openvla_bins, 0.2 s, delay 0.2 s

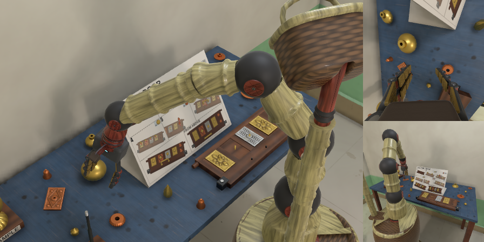R -245 166 1701, -28 65 71, 84 53 -15, 72. Base. Camera 1422, 1 -73 -69

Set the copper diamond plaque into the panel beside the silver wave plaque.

94 133 134 127 122 97 139 128 128 128
